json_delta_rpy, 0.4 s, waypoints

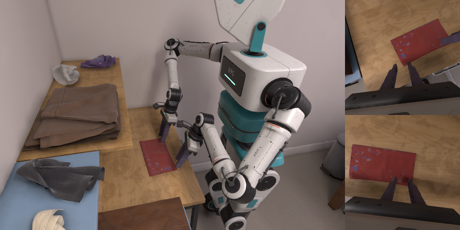R 394 -177 804, 24 3 -97, 10 -99 0, 39. L 351 35 822, 36 -10 -93, -20 -98 3, 37. Base. Camera 546 756 1575, -18 -81 -55, -98 20 3

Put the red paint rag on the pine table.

{"right": {"position": {"x": -12.6, "y": -18.2, "z": -15.5}, "grip": 0.28}, "left": {"position": {"x": 8.0, "y": -27.5, "z": -33.7}, "rotation": {"roll": 3.1, "pitch": 7.6, "yaw": 17.6}}, "base": {"forward": 0.0, "left": -0.1, "turn_left": 0.0}}
